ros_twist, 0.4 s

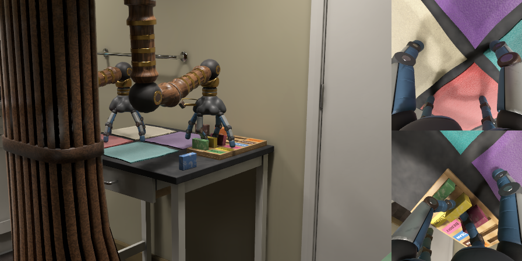R 497 -175 869, -1 0 -100, 100 -1 -1, 16, tips 0 -17 177, 115 0 177, 0 19 178, -116 0 177. L 428 253 843, 0 0 -100, 0 -100 0, 195, tips 0 110 179, 110 0 179, 0 -110 179, -110 0 179. Base. Camera -1085 -1470 1327, 74 64 -20, 65 -76 0

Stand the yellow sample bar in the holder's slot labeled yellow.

right_twist: {linear: {x: -0.001, y: 0.000, z: -0.002}, angular: {x: 0.00, y: 0.00, z: 0.00}}
right_gripper: {position: 0.020}
right_thumb: {thumb_x: 0.000, thumb_y: -0.041, thumb_z: 0.021}
right_index: {index_x: 0.000, index_y: 0.000, index_z: 0.000}
right_middle: {middle_x: -0.002, middle_y: 0.054, middle_z: 0.029}
right_ring: {ring_x: 0.000, ring_y: 0.000, ring_z: 0.000}
left_twist: {linear: {x: 0.000, y: 0.000, z: 0.000}, angular: {x: 0.00, y: 0.00, z: 0.00}}
left_gripper: {position: 0.195}
left_thumb: {thumb_x: 0.000, thumb_y: 0.000, thumb_z: 0.000}
left_index: {index_x: 0.000, index_y: 0.000, index_z: 0.000}
left_middle: {middle_x: 0.000, middle_y: 0.000, middle_z: 0.000}
left_ring: {ring_x: 0.000, ring_y: 0.000, ring_z: 0.000}
cmd_vel: {linear: {x: 0.000, y: 0.000}, angular: {z: 0.000}}
